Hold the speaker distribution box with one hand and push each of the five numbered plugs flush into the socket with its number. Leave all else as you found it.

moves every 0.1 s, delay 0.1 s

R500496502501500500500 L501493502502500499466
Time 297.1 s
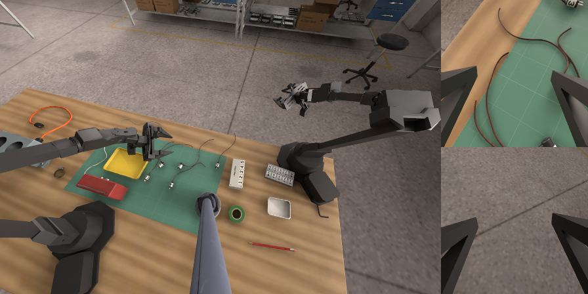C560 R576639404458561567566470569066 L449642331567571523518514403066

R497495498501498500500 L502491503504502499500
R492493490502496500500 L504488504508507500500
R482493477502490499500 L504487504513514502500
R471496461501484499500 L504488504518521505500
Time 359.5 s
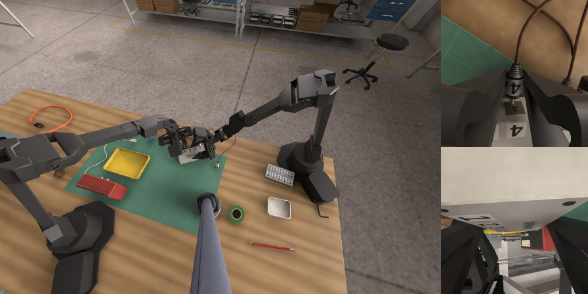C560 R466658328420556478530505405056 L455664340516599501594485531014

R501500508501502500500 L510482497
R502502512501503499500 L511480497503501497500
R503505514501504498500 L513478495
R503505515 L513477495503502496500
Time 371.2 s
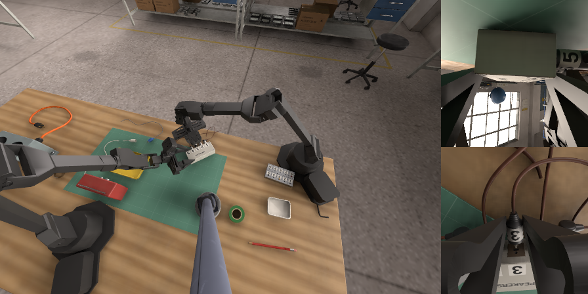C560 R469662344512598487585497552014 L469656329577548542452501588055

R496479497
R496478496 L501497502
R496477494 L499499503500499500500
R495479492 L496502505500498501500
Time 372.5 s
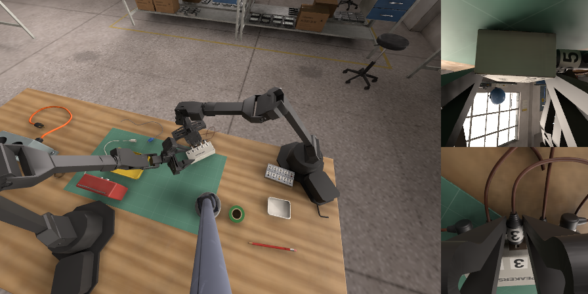C560 R469661343511598487585497552014 L469656329577548542452501588055

R494492497500499503500 L497500504500499500500
R493494502500500503500 L500497502501500500500
R493496505 L501496501
R493497506
hold
R494492504
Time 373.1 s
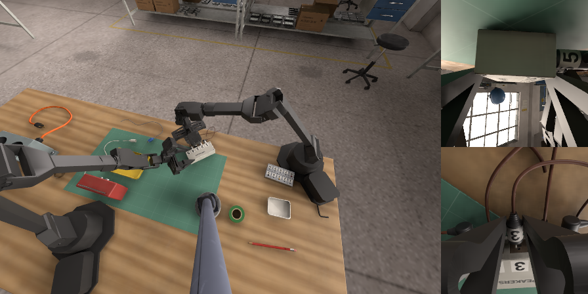C560 R469662343511598487585497553014 L469656329577548542452501588055

R495486501500500504500
R497480498500500505500
R497479497
R498478496
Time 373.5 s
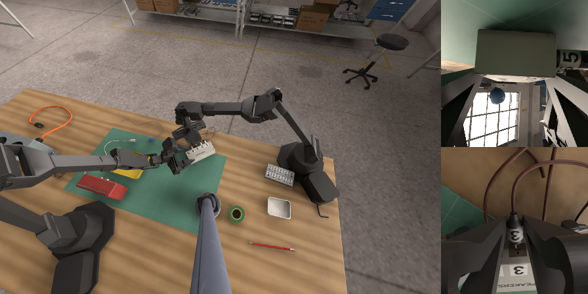C560 R469662344511598486585498552014 L469656329577548542452501588055

R496478494 L498499503500499500500
R495479491501499505500 L495502504500499501500
R495480490500498505500 L492504506499498502500
R495479490 L489507507499497502500
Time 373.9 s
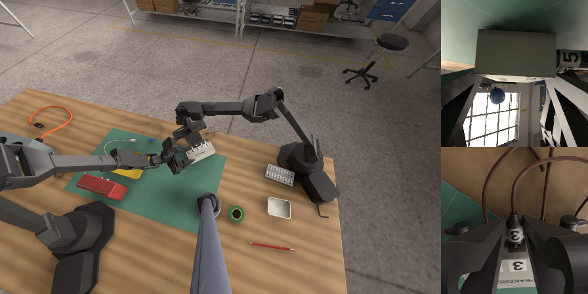C560 R470662343511598486585498552014 L469656329577548542452501588055

R495477489
hold
R496481491500498503500 L490506506
R497487492500498502500 L491505506
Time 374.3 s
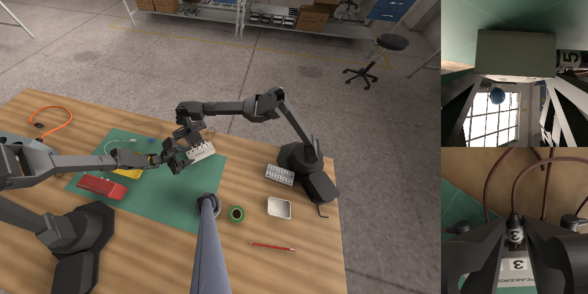C560 R469661343510599486585499552014 L469656329577548542452501588055

R498489492 L492505505
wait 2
R496491498500499502500 L496501503500499501500
R494493503 L500497501501500500500
R493495505500500503500 L501496501
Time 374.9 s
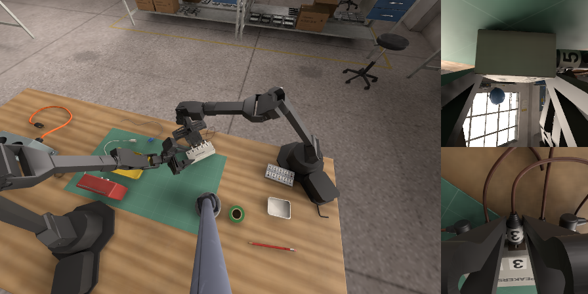C560 R470661343510599486585498552014 L469656329577548542452501587055

R492496506
R493495506
R493493504
R495486500500500504500
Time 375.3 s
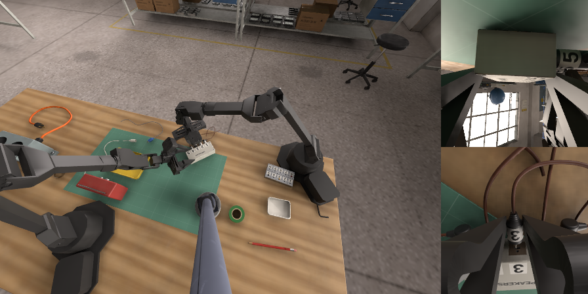C560 R469662344510599486585498552014 L469656329577548542452501587055

R497481496500499505500
R498479495
R498478494 L501497501
R496478492 L498499503500500500500
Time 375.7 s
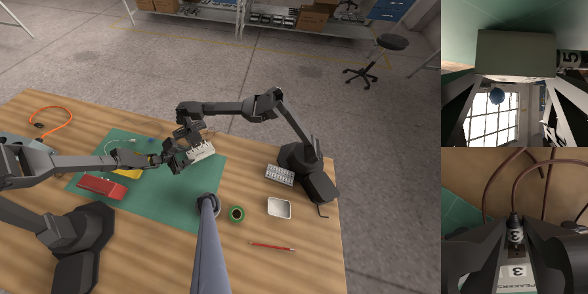C560 R469662344510598486585499552014 L469656329577549542452501587055

R495480491 L496502504500499501500
R495480491500499505500 L492505506499498502500
R495478489500498504500 L490508508499497502500
R495477489 L489508508
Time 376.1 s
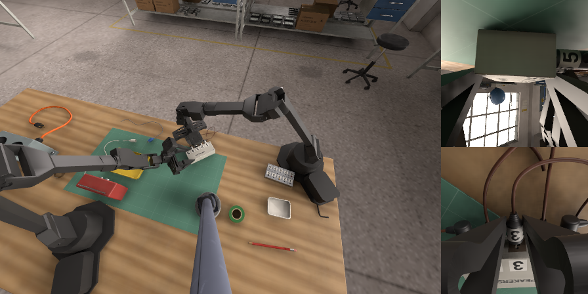C560 R470662343510599486585499552014 L469656329577549542452501588055

hold
R495481490 L490507507
R496486491500498503500 L492506507
R496487492
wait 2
R496486493501498502500 L496501504500499501500
R497486495 L500498502501500500500
R497485494502499502500 L501497501
R496485493
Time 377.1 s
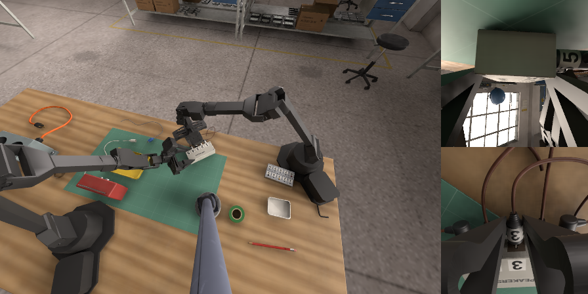C560 R470661343510599487585498553014 L469656329577548542452501588055

R496485492 L498500502500499500500
R496486492501498502500 L495503504500499501500
R496490490500498502500 L492506505499498502500
R497494488499497501500 L490508507498497502500
R497496488 L489509507
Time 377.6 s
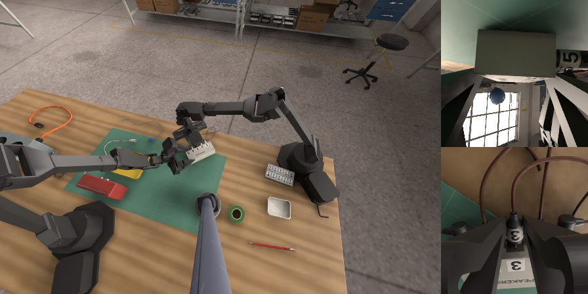C560 R470661343511599488585497552014 L469656329577548542452501588055

R497497487
R497499487499498500500
R497500488
R496494489499498501500 L490507506
R495486490500498503500 L492506506499497502500
R494484490
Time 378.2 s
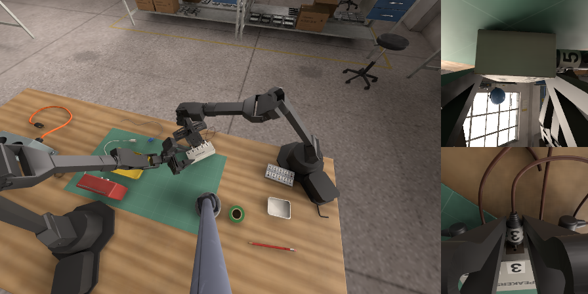C560 R470662343511599488585497552014 L469656329577548542452501588055

hold
L492505506
hold
R495484488 L490507507
R496484475499496502500 L479512515497493503500
R497483460498493500500 L468518524496490505500
R499483445497490499500 L461519530495487505500
R500483433497488498500 L456519534495485505500
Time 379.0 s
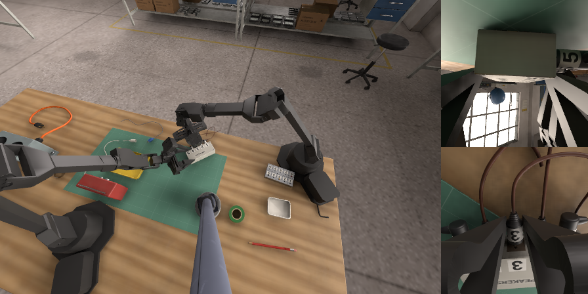C560 R471662342512598487585496552014 L469656329577548542452501588055

R500483431 L454519535
R500484431498487499500
R499490435497488499500 L455520534
R500495434497488498500 L455521534495486506500
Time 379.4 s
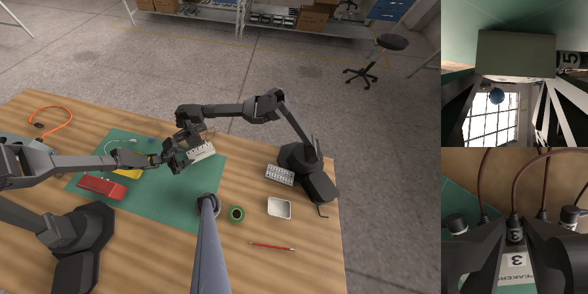C560 R471662341515598489585493552014 L469656329577549542451501587055

R500496434 L455521533
R500496437 L457521532
R498493452497491500500 L464520525496489506500
R496490470499494502500 L474518516497493506500
R495488489501497503500 L487512505499498504500
R493487504503500504500 L499506496500502503500
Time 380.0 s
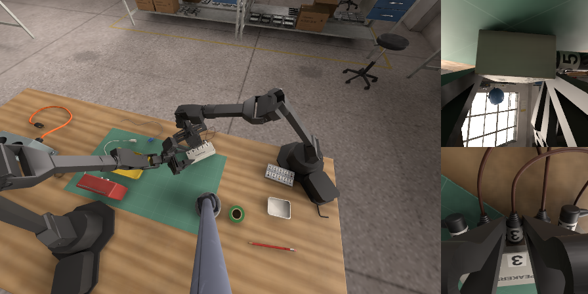C560 R471662341515598489585493552014 L469656329577549542451502587055

L501501498501502501500
R493487501501499504500 L501497502502501500500
L501496503
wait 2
R493487500501499504510 L501496503502501500510
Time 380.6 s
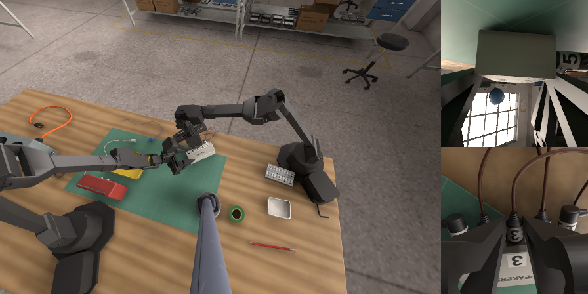C560 R471662341515598490585492552014 L469656329577549542451502587055

R493487500501499504505
hold
hold
L501493504
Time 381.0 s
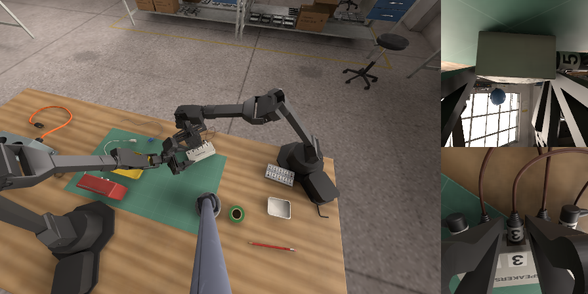C560 R471662341515598491585492552019 L469657329577549541452501588065

R494488501 L501489504501499498500
R493483501 L501485504
R492474501501500505500 L500482503
R494465502501500505540 L497476500502499497500
R501460504501500504540 L493468497
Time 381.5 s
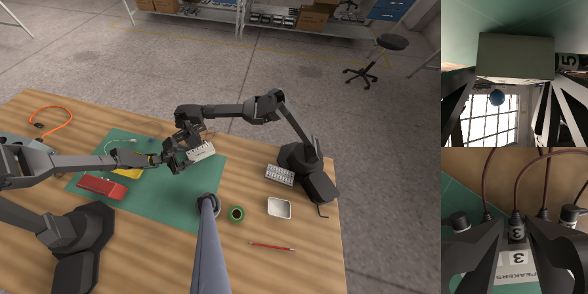C560 R471661341514599491585493553019 L468656329576550541452502588065

R511452507501500504540 L487460494502500497500
R523444510501500504535 L482452491501501497500
R536444512 L475446488
R543447512 L468443484502502498500
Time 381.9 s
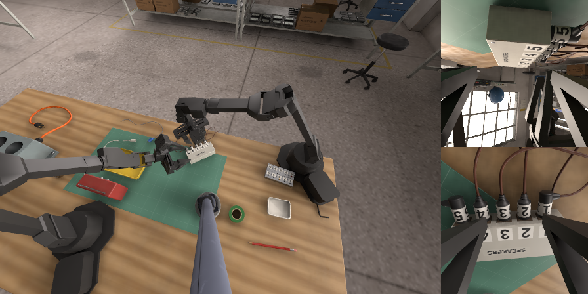C560 R477650343515598491585493553058 L463645326578548540452505587065

R542454510501501504500 L462446480
R535464507 L457453477503502500500
R523473504 L459464478503502502500
R512481502 L466475483503502503500
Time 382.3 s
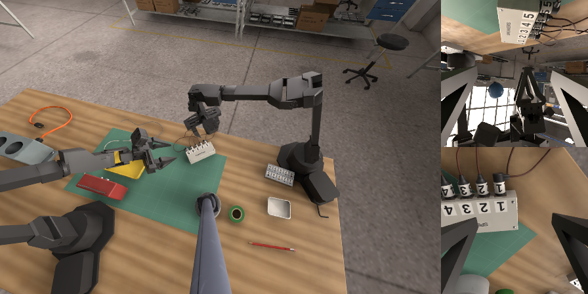C560 R488641345514599490585493552066 L453632320579548539452507588065

R505485501 L477484489503502503500
L487490493
hold
hold
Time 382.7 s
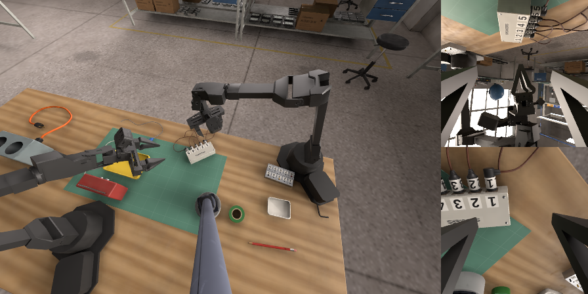C560 R491640345514599490585493552066 L445629316577550539453504588065

hold
hold
hold
hold
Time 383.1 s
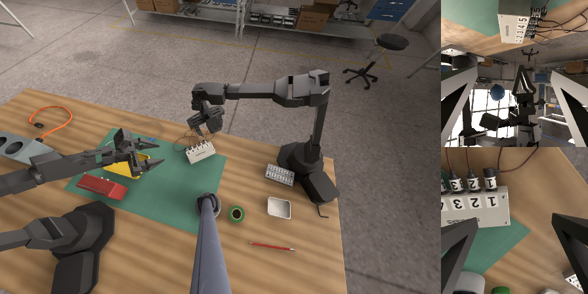C560 R491640345514599490585493552066 L445629316577550538454504589065

hold
hold
hold
hold
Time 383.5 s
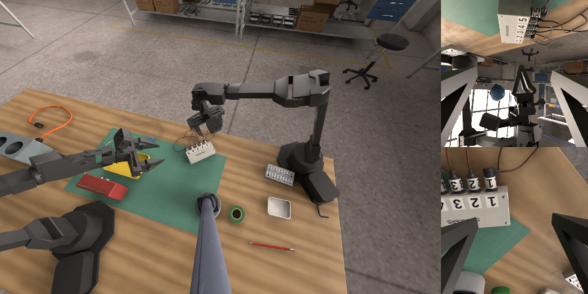C560 R491640345514599490585493552066 L445629316577550538454504589065

done
